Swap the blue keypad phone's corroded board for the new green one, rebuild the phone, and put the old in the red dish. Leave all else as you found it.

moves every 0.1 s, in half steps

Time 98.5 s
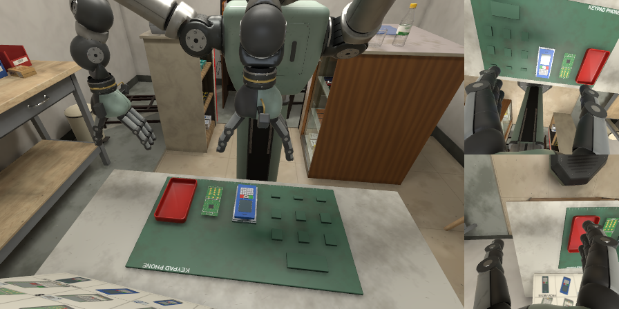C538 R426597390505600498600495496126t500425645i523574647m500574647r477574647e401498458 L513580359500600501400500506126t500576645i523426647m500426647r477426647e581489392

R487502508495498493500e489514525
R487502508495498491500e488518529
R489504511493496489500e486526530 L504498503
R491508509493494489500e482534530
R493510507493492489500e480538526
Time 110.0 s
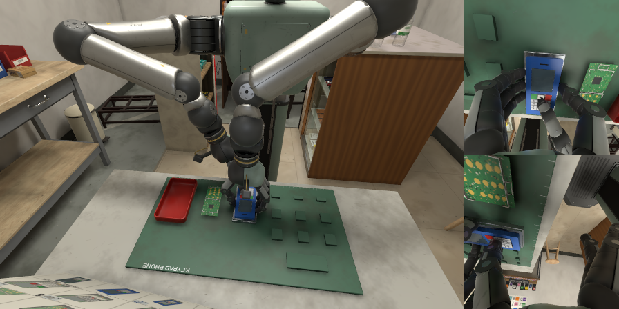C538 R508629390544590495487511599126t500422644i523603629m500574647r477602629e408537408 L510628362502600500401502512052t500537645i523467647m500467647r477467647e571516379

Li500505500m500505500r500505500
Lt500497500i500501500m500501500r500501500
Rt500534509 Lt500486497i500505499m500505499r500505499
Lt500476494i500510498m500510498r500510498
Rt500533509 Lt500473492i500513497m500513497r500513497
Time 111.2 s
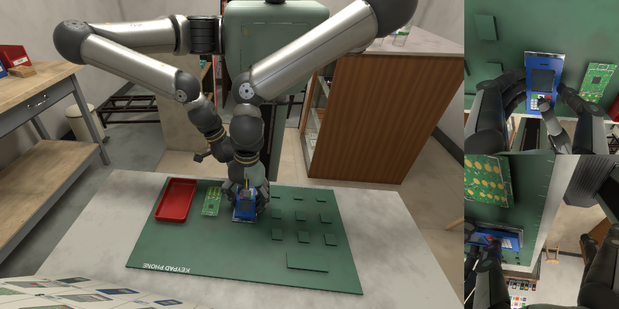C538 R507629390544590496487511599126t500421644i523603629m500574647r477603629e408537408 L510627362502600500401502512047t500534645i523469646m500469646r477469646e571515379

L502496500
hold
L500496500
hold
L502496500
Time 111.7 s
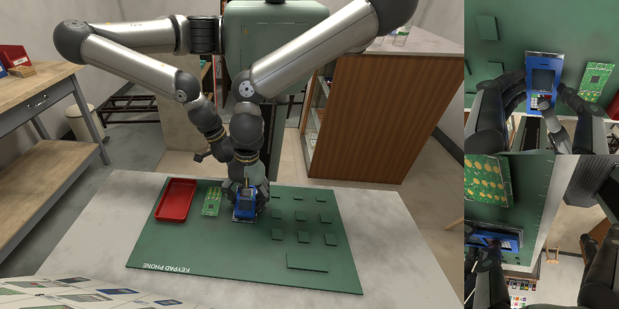C538 R507629390544590496487511599126t500421644i523603629m500574647r477603629e408537408 L510627362502600500401502512047t500534645i523469646m500469646r477469646e571515379

hold
L502496500
hold
L500496500
hold
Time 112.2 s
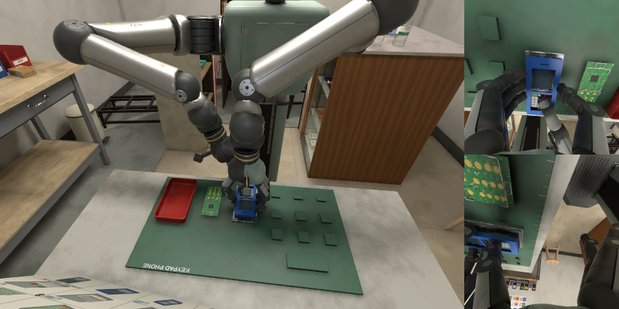C538 R507629390544590496487511599126t500421644i523603629m500574647r477603629e408537408 L510626362502600500401502512047t500534645i523469646m500469646r477469646e571514379

L502496500
Rt500534509 L502498500
hold
hold
hold
hold
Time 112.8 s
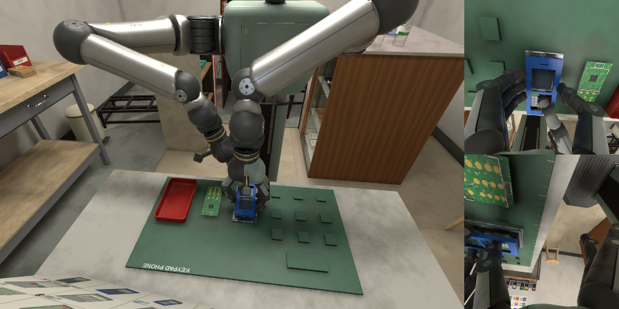C538 R507629390544590496487511599126t500422644i523603629m500574647r477603629e408537408 L510625362502600500401502512047t500534645i523469646m500469646r477469646e571514379

R499516508 Lt500476493i500513497m500513497r500513497
R500502502e521482477 Lt500482495i500511498m500511498r500511498
R500492498e519480480 Lt500485497i500509499m500509499r500509499
R502488500t500528506 Lt500488498i500507499m500507499r500507499
R501482508t500521504 Lt500489498i500506499m500506499r500506499
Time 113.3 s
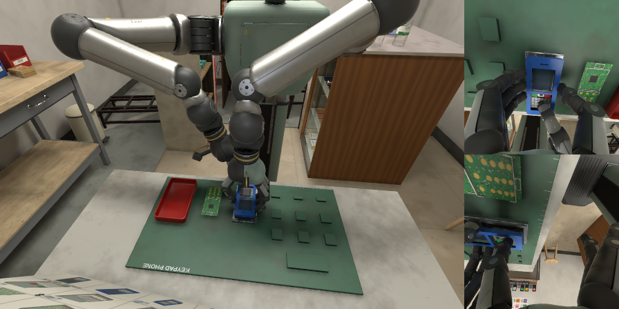C538 R507625388543590501487505599113t500443651i523603629m500574647r477603629e410533407 L510626362502600500401502512048t500535645i523468647m500468647r477468647e571514379

R500474514t500502499m500499500 Lt500491499
R497464524t500485495m500495500 L502498500498500500500
R494458533t500480494m500492500 Lt500492499i500505499m500505499r500505499
R492470527501492504500m500490500 L501496504
R494486515499482510500t500491497m500490500 L506492503i500504499m500504499r500504499
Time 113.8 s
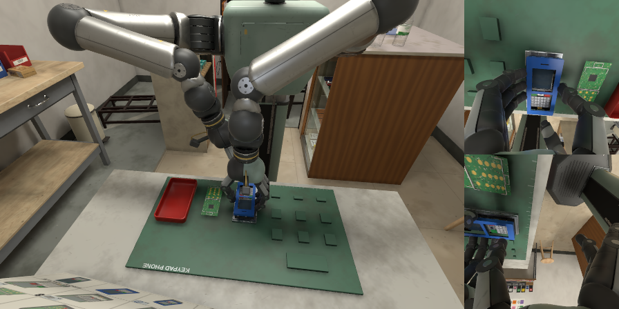C538 R505617394540591506483501599117t500429646i523603629m500563647r477603629e408529410 L510625362503600500401503512049t500535645i523469647m500469647r477469647e571514380

R497494506499478510500m500490499 L524488499t500492498
R498494502498476512500m500489500 L547488494
R500496502498476512500m500489500e529476476 L573490494t500493499
R500496498497478510500m500489500 L594496494
R501496494495478507500m500489496 L602500493e579484500
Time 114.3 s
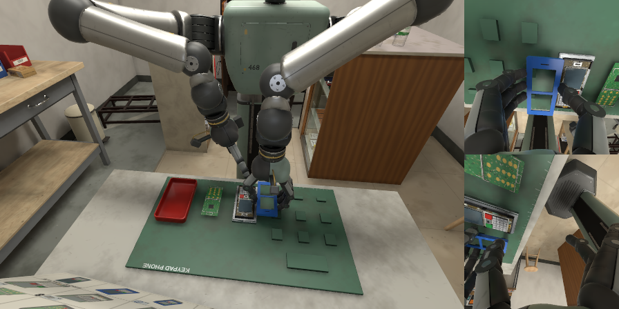C538 R504616394530595511462501592103t500426645i523603629m500547647r477603629e415523405 L527623360502600500401502512049t500536645i523469646m500469646r477469646e584510379

R501498492495476507500m500489491 L602500491
R501500490493476507500m500489487 L600502491i500503500m500503500r500503500
R504500486493476505500m500490488 L598506491e582508503
R505502480493476505500t500502500m500500501r500500501 L586508493e579520500
R505502478493476505500t500508501i500497502m500498502r500497503 L567508497
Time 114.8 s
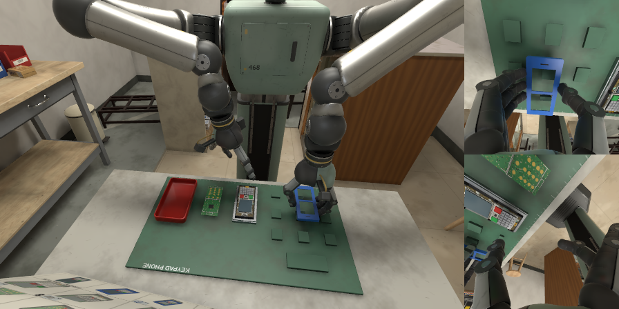C538 R504616389522597512442503581089t500427645i523602629m500534636r477603629e421520400 L552624357502600500401502512050t500535645i523468647m500468647r477468647e607509380

R507502477493476505500t500502500i500500499m500498497r500500501 L536506499
R507502477493476505500t500503499i500501499m500497494 L512502502500500498500
R505504476493478505500t500505499m500498495 L500498502
R503504474493478505500t500509499m500499498
R505502474493478505500t500510499
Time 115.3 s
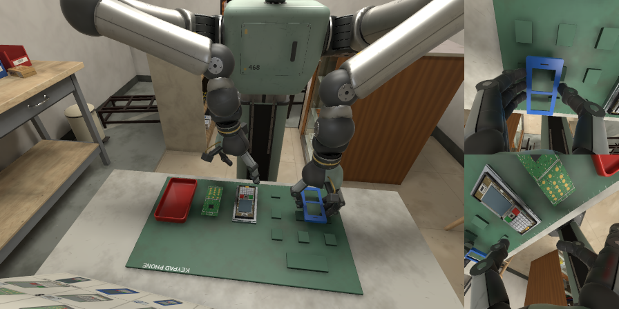C538 R505617382515598510425504566076t500436645i523603629m500530631r477601631e429518395 L555625357503600500401503512050t500535645i523468647m500468647r477468647e611510380

R509502475494478503500t500511500m500499500e532490486
R509502475494478503500t500511500e534490486
R507502477493476505500t500512500e532490486
R505502476493476505500t500512497
R505504474493478505500t500512493
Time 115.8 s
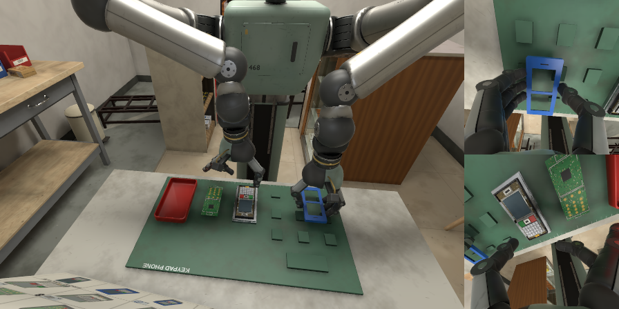C538 R507618375509599508412504548058t500453644i523603629m500529631r477601631e437515392 L555625357503600500401503512050t500535645i523468647m500468647r477468647e611510380

R507504475493478505500t500507495
R507502475493478505500t500504496
R505502474493478505500t500504494
R505502476494478503500t500506491
R505502476494476503500t500506491
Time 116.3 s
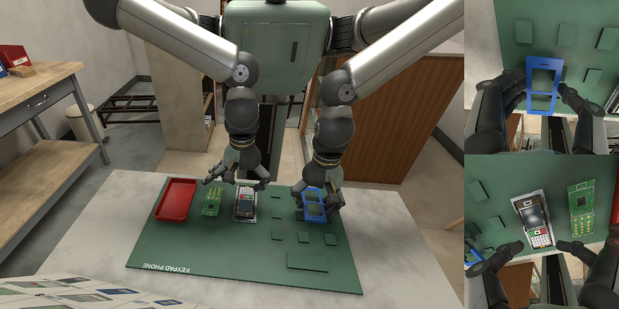C538 R509620367504600504404503528048t500464633i523603629m500529631r477601631e444513389 L555625357503600500401503512050t500535645i523468647m500468647r477468647e610510380

R505502476493476505500t500504494
R505502476493480505500t500503497
R507506481496482503500t500502500
R503516490498490502500t500500502i500498502m500496499r500501499
R500526500t500499500i500499500m500500501r500502498
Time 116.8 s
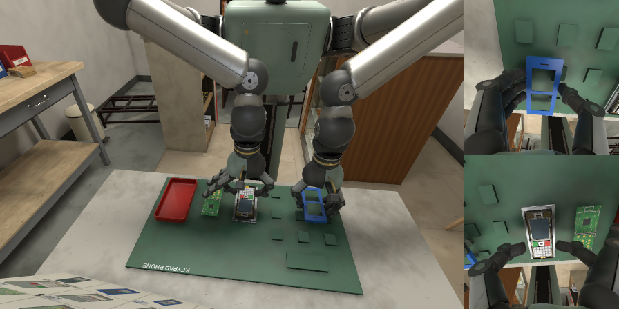C538 R510623362500600500401500513043t500467630i523602630m500528630r477601631e449513387 L555625357503600500401503512050t500535645i523468647m500468647r477468647e610510380

R500532502t500499501i500500499m500500501
R500532502t500502499i500499501m500498499r500501499
R500518502t500500499i500502499m500501500r500502498
R500504502t500499500m500500499
Rt500501500m500502500r500504497
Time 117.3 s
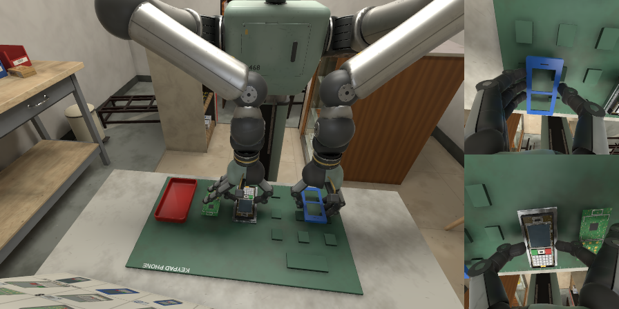C538 R510628362500600500401500513043t500467629i523603629m500528630r477600632e450517385 L555625357503600500401503512050t500535645i523468647m500468647r477468647e611510380

Rt500502500
Rr500502498
hold
hold
R499498504 L498498502
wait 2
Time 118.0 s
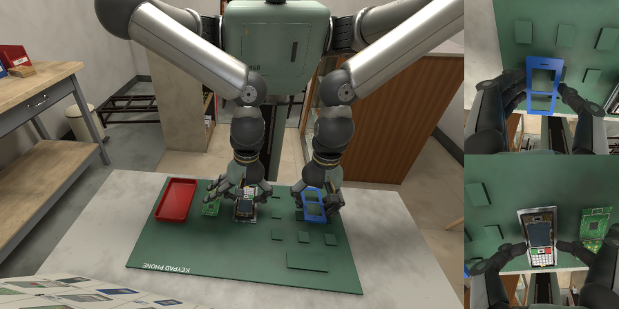C538 R509628362500600500401500513043t500469629i523603629m500529630r477603629e450517385 L555625357503600500401503512050t500535645i523468647m500468647r477468647e610510380

hold
R502508498500496500500
R503518496502496500500
R502520498
R502514500
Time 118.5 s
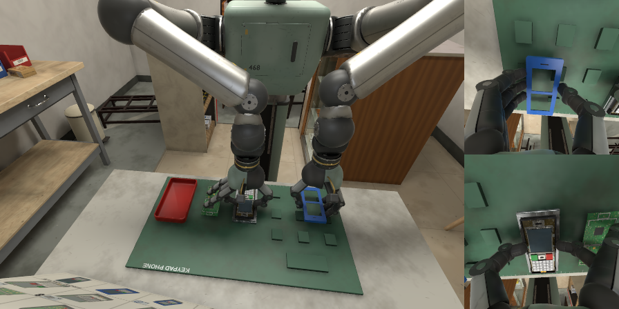C538 R510631362500600501401500512043t500469629i523603629m500529630r477603629e451519384 L555625357503600500401503512050t500535645i523468647m500468647r477468647e610510380

hold
hold
Rt500503500m500499500
Rt500501500
Rt500502500i500498502m500498500r500498502
R500500502i500497503r500495504
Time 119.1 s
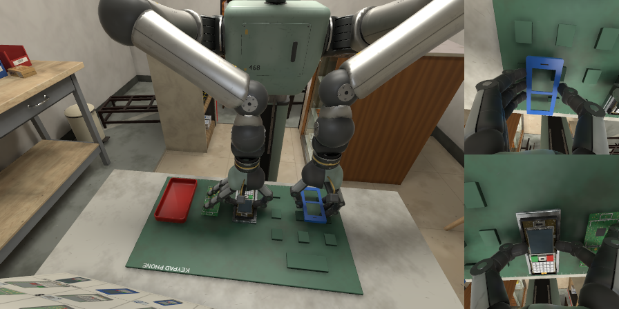C538 R510632362500600501401500512040t500470629i523602630m500528630r477602630e451520384 L555625357503600500401503512050t500535645i523468647m500468647r477468647e610510380

Ri500497503m500498500
Rt500502500i500497502
Rr500497502
hold
hold
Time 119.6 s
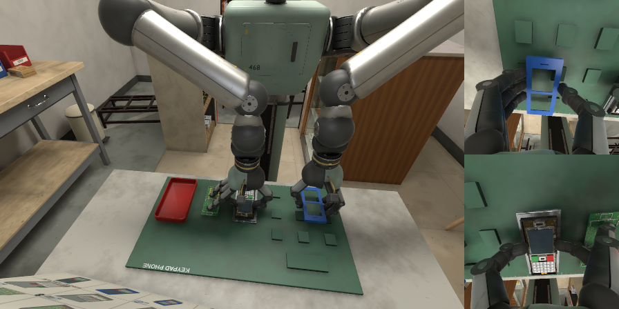C538 R510632362500600501401500512039t500471629i523595636m500528630r477596634e451520384 L555625357503600500401503512050t500535645i523468647m500468647r477468647e610510380

R500496502i500503497r500499501e504494501
R500494502
R500492502
R500490502t500502499m500498499
R500488502
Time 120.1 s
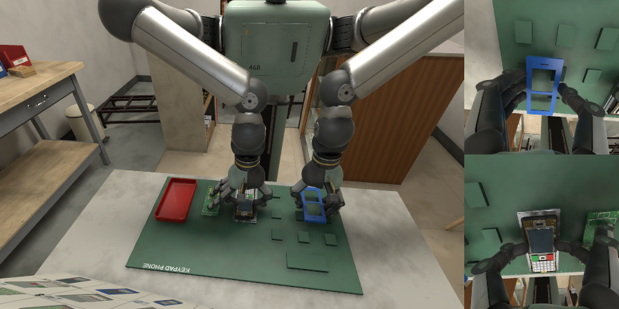C538 R510630362500600501401500512038t500472629i523594637m500527630r477595635e452518384 L555625357503600500401503512050t500535645i523468647m500468647r477468647e610510380

R500488502
hold
R500496502
hold
hold
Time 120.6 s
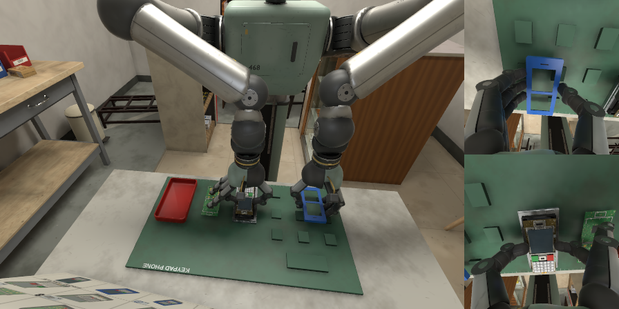C538 R510629362500600501401500512037t500472629i523594637m500527630r477595635e451517385 L555625357503600500401503512050t500535645i523468647m500468647r477468647e610510380

R489488494
R476478485
R454482470
R433492457
R422496449
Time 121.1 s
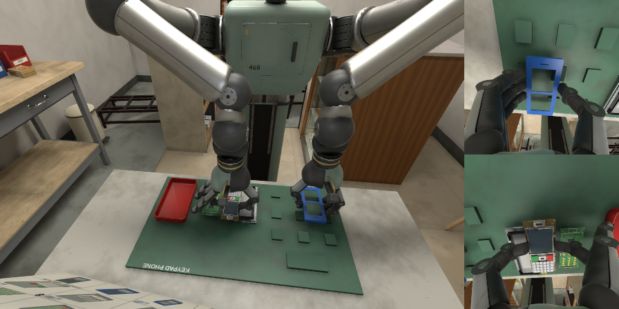C538 R498626354500600501401500512037t500472629i523594637m500526630r477595635e445516387 L555625357503600500401503512050t500535645i523468647m500468647r477468647e610510380

R418498447
R416498445e458522511
R416498447e462526509
R418498449e469528506
R418496447e479524503
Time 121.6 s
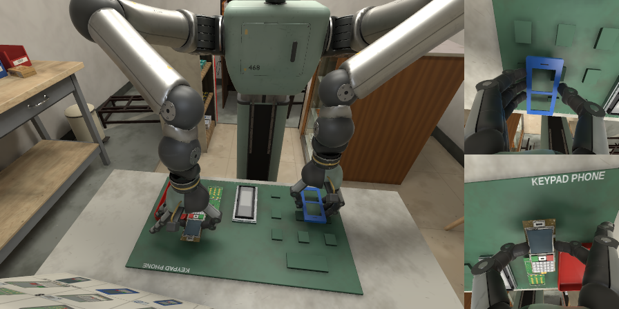C538 R476626339501600501401501512036t500472629i523594637m500526630r477595635e434520391 L555625357503600500401503512050t500535645i523468647m500468647r477468647e610510380

R420498447e490516501
R428498450e492526497
R442502462
R459510476
R479518487
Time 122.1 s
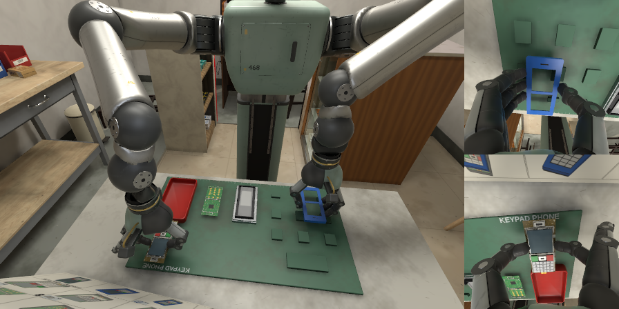C538 R459628328501600502401501512036t500472629i523594637m500526630r477595635e432526391 L555625357503600500401503512050t500535645i523468647m500468647r477468647e610510380

R494524497
R500526500
R502524502
R502518502
R502512502
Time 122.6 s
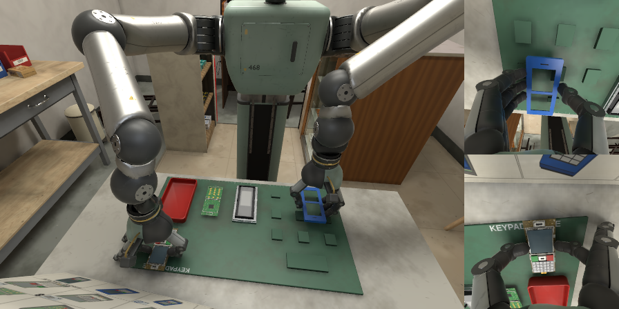C538 R459634327500600501401500512036t500472629i523594637m500526630r477595635e432529389 L555625357503600500401503512050t500535645i523468647m500468647r477468647e610510380

R502508502
R502506502
R502504502
hold
L502500502
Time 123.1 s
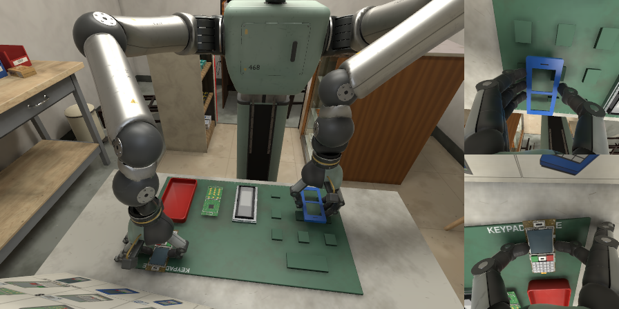C538 R459635327500600501401500512036t500473628i523594637m500526630r477595635e433530389 L555625357503600500401503512050t500535645i523468647m500468647r477468647e610510380

hold
hold
hold
R502504502
hold
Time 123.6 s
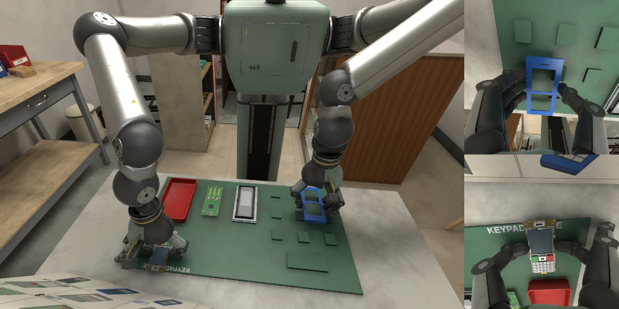C538 R459636327500600501401500512036t500473628i523594636m500527629r477595635e433530389 L555625357503600500401503512050t500535645i523468647m500468647r477468647e610510380

R500504502500500498500
hold
hold
R502502502t500503500i500504497m500496500r500499501
Ri500502499m500494499r500497502
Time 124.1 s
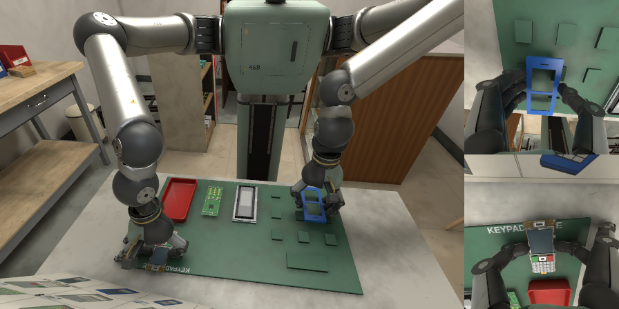C538 R459636327500600501401500512036t500473628i523595636m500527629r477595635e433531389 L555625357503600500401503512050t500535645i523468647m500468647r477468647e610510380

Rt500501501i500502498m500497501r500499500
Rt500495503i500504496m500504504r500504497
Rt500491504i500507494m500508505r500507494
Rt500490504m500510505r500507494
Rt500489503m500511505r500505496
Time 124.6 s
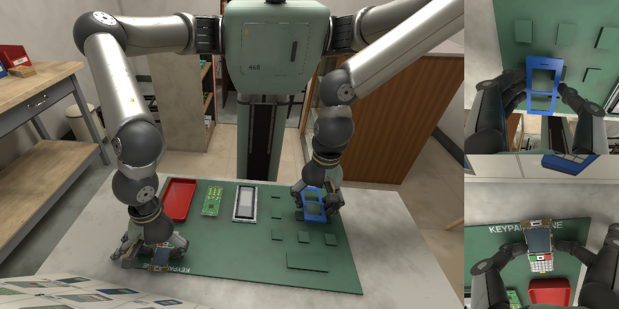C538 R460635327501600501401501512040t500469630i523602629m500527631r477600630e433530389 L555625357503600500401503512050t500535645i523468647m500468647r477468647e610510380

Rt500490503m500513505
Rt500490503m500514505
R497508504m500515505
Rt500492502m500516505
Rt500493502m500516505
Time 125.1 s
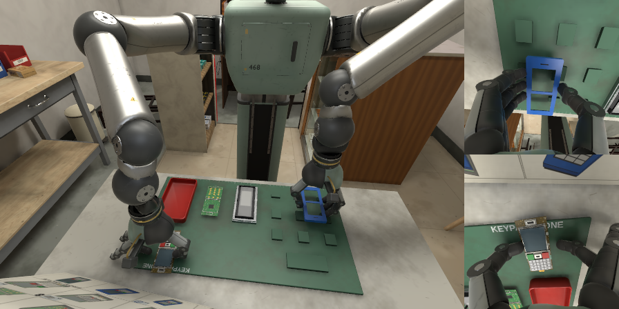C538 R460635327501600501401501512050t500463631i523603629m500530633r477603629e433530389 L555625357503600500401503512050t500535645i523468647m500468647r477468647e610510380

Rm500517505
Rt500496501m500517505
R496504503t500498500m500518505
R496498503m500518505
R496494501t500501500m500517504
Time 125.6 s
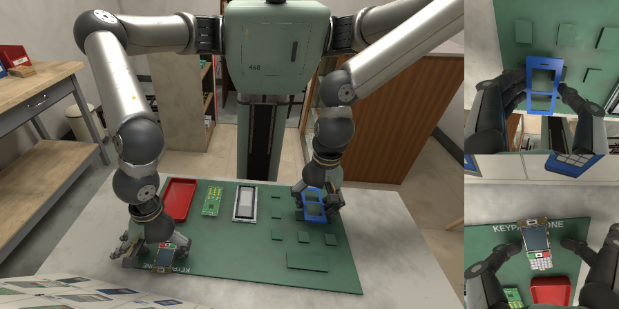C538 R460634327500600501401500512062t500460632i523603629m500539636r477603629e433530389 L555625357503600500401503512050t500535645i523468647m500468647r477468647e610510380

R496492499t500505498m500504500
R499494494t500509497m500492495
R501496490t500507497m500488494
Rm500490495
Rt500501499m500494498
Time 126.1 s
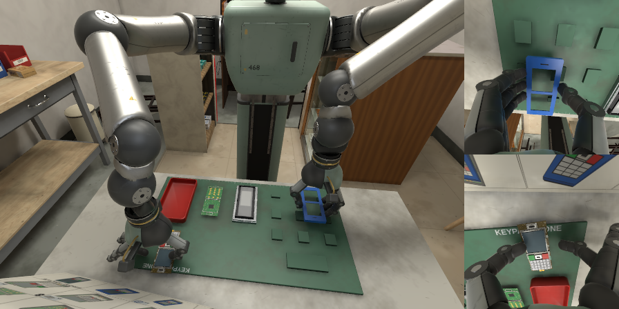C538 R460633325501600501401501512047t500468629i523603629m500532631r477603629e434529388 L555625357503600500401503512050t500535645i523468647m500468647r477468647e610510380

Rt500500499m500496499
Rm500496500
Rt500501501m500495500
Rt500502501
Rt500504501
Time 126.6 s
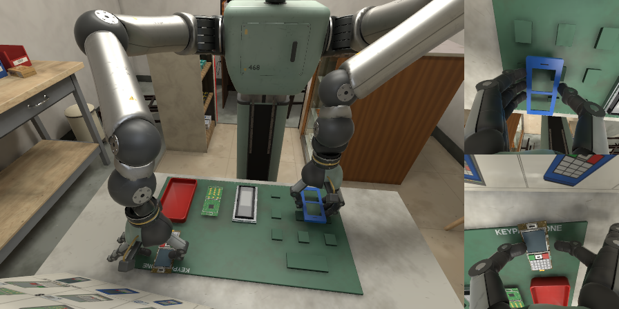C538 R460633325501600501401501512040t500469629i523603629m500526631r477603629e434529388 L555625357503600500401503512050t500535645i523468647m500468647r477468647e610510380

Rt500504499i500499501m500498499r500499501
Rt500506499i500497503m500495498r500496504
Rt500500499i500499500m500499500r500500499
R502498502t500501500i500501499m500501500r500501499
Ri500502498m500503501
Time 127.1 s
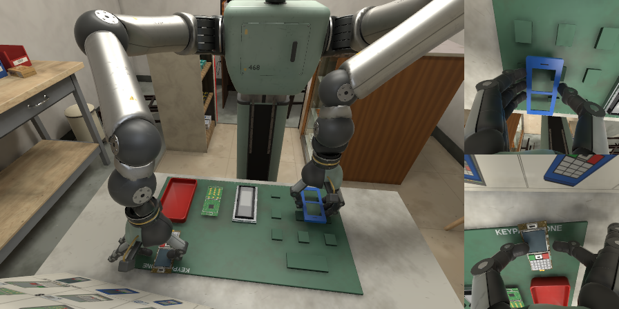C538 R460633325501600501401501512035t500472629i523602629m500525630r477600631e434529388 L555625357503600500401503512050t500535645i523468647m500468647r477468647e610510380

hold
Rr500503497
R506498501500494500500
R514496498500488500500
R516496498500488502500r500503497
R510498499500492502500
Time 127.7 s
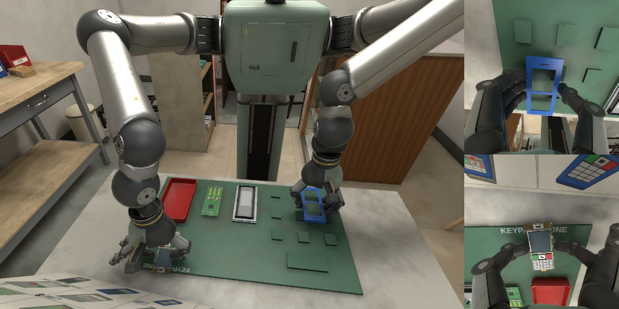C538 R462633324501600501400500505036t500473629i523603629m500526631r477600631e436529387 L555625357503600500401503512050t500535645i523468647m500468647r477468647e610510380

hold
R500498502
hold
R499500504
R501504504
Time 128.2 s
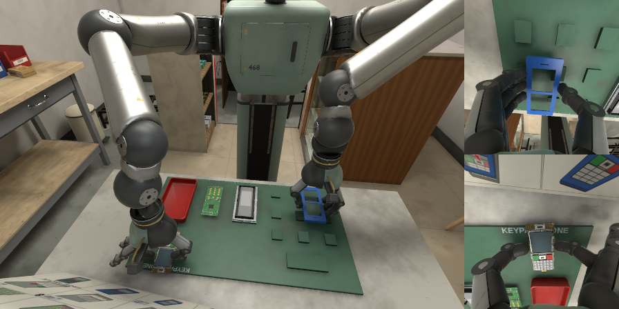C538 R462633324500600501400500504036t500473629i523603629m500526631r477600631e437529387 L555625357503600500401503512050t500535645i523468647m500468647r477468647e610510380

R501508504500502498500
R502510502
R500506502500500500500
hold
hold
Rt500502500m500499500r500502498
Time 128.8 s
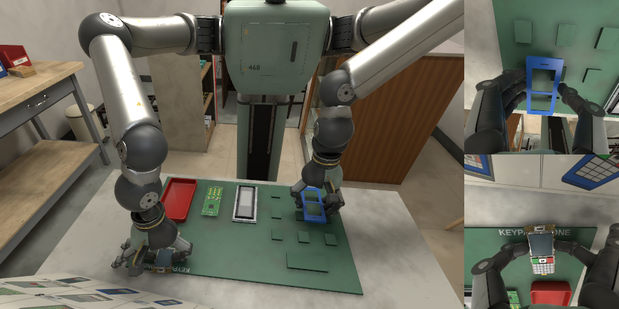C538 R462635325501600502400501504036t500473629i523603629m500526630r477600631e437530387 L555625357503600500401503512050t500535645i523468647m500468647r477468647e610510380

hold
Ri500498502m500497499r500501499
Ri500494505m500497499r500499500
Ri500494505r500498501
Rt500502500i500494505m500498500r500499501
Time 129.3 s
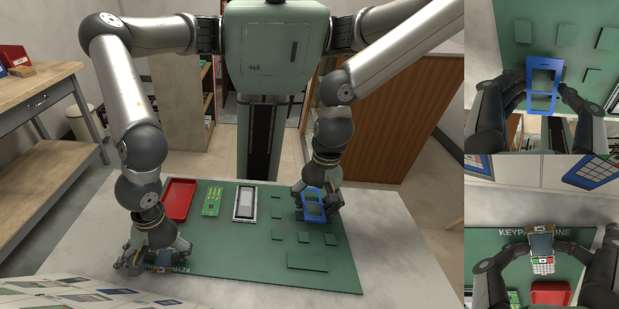C538 R462635324501600502400501504032t500474629i523598633m500523630r477596635e437530387 L555625357503600500401503512050t500535645i523468647m500468647r477468647e610510380

Ri500494504r500501499
Rt500502499m500498500
Ri500497502r500501499
Rt500502499i500498501r500498501
Rr500496503
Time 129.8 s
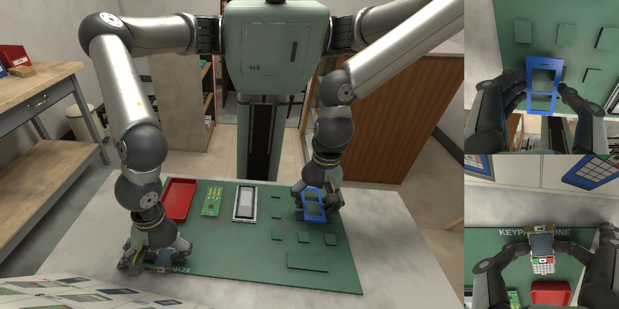C538 R462635324501600502400501504032t500474629i523592637m500524630r477596635e437530387 L555625357503600500401503512050t500535645i523468647m500468647r477468647e610510380

hold
Ri500499501r500497502
hold
hold
R502496502
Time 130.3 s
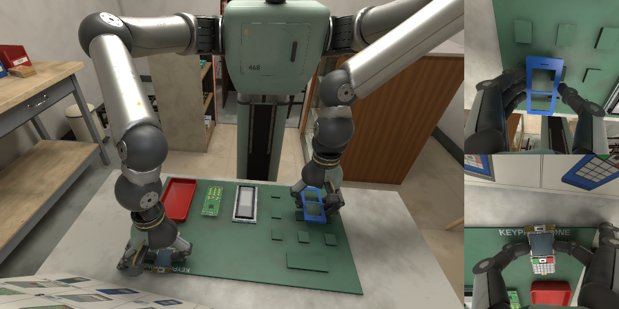C538 R462635324501600502400501504032t500474629i523592637m500524630r477591638e437530387 L555625357503600500401503512050t500535645i523468647m500468647r477468647e610510380

R502492502
R502480502
R501464504
R506458513
R516464528500502500500
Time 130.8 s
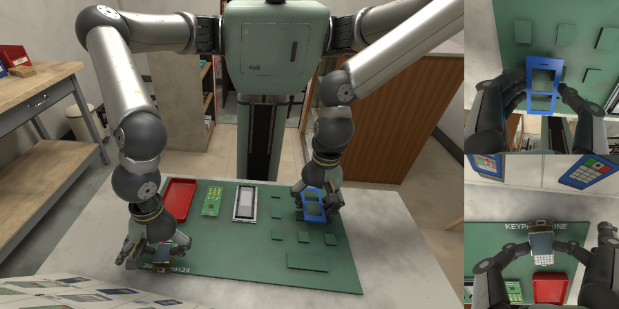C538 R463629325501600501400501504031t500475629i523591638m500524630r477591638e435527388 L555625357503600500401503512050t500535645i523468647m500468647r477468647e610510380

R529480552
R547490575500504500500
R555496590500506500500
R558498592500506500500
R560498595502506500500
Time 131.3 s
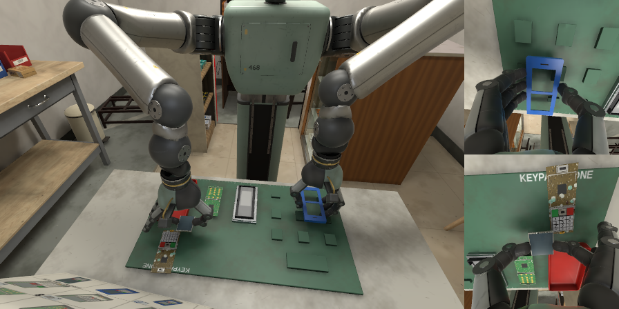C538 R475626345501600501400500508031t500475629i523591638m500524630r477591638e428524394 L555625357503600500401503512050t500535645i523468647m500468647r477468647e610510380

R557498590e496498503
R548504577500504498500e502498500
R537508557500504498500
R520516533
R510526515
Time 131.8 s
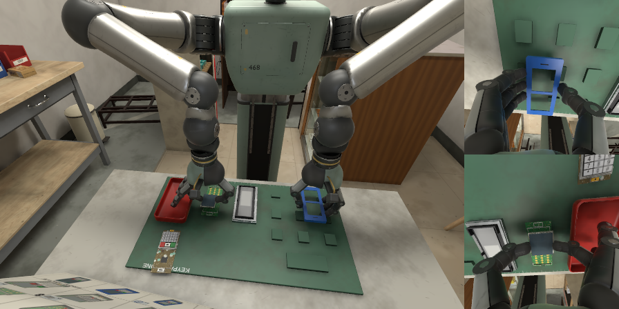C538 R486628362501600501401501512031t500475629i523591638m500524630r477591638e427524394 L555625357503600500401503512050t500535645i523468647m500468647r477468647e610510380

R503522504
hold
hold
hold
hold
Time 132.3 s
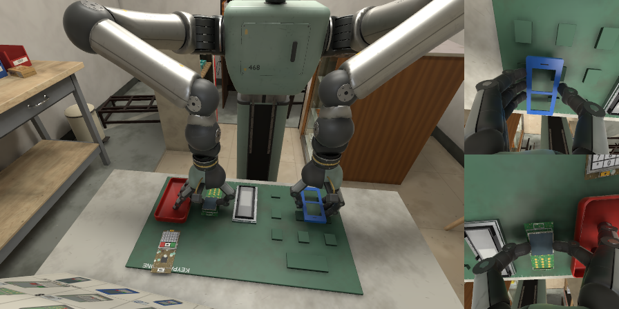C538 R486631362501600501401501512031t500475629i523591638m500524630r477591638e427526393 L555625357503600500401503512050t500535645i523468647m500468647r477468647e610510380

R500498502
hold
R502498502
R504500501500500502500
R504502501
R502504502
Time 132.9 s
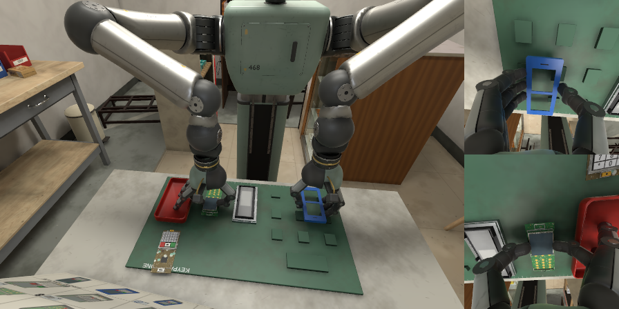C538 R486631362500600501401500512031t500475629i523591638m500524630r477591638e428526393 L555625357503600500401503512050t500535645i523468647m500468647r477468647e610510380

hold
hold
hold
R502500502
R502504500
R502504500
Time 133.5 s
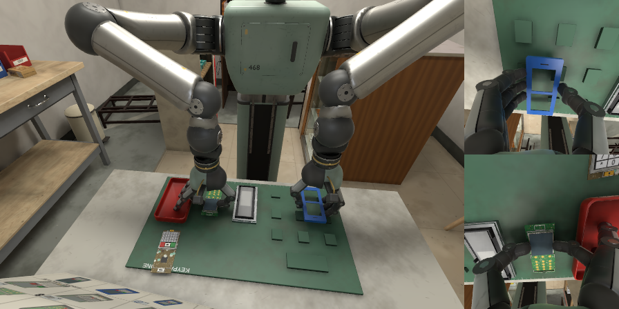C538 R486632362500600501401500512031t500475629i523591638m500524630r477591638e428527392 L555625357503600500401503512050t500535645i523468647m500468647r477468647e610510380

R502502502
R501502504
hold
R503500504
R503500504
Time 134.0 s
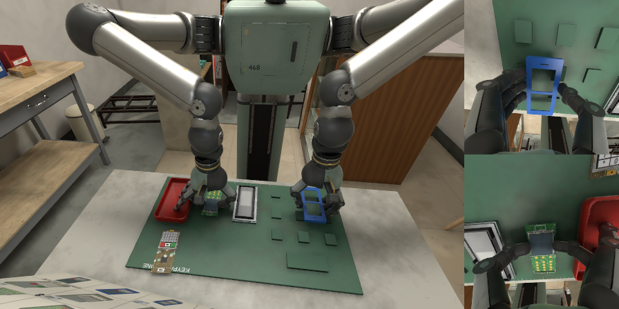C538 R487633362500600501401500512031t500475629i523592637m500524630r477592637e429527392 L555625357503600500401503512050t500535645i523468647m500468647r477468647e610510380

hold
Rm500497499r500499501
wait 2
Rt500501500m500498500r500499500
Rt500501500i500499500m500500501r500500499
Rt500499500i500500501m500501500r500500499
Rr500500501
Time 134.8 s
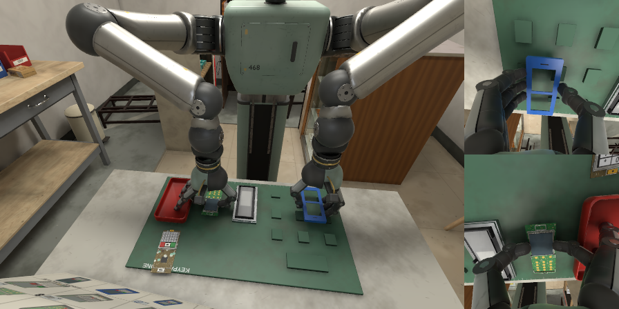C538 R487633362500600501401500512032t500474629i523593637m500524631r477592637e429527392 L555625357503600500401503512050t500535645i523468647m500468647r477468647e610510380

Rt500498500m500502500r500500501
Rt500498500i500501499m500502500
Rt500497500i500500499m500503500r500500499
Rt500497500i500501499r500499500
Ri500499500r500501499
hold
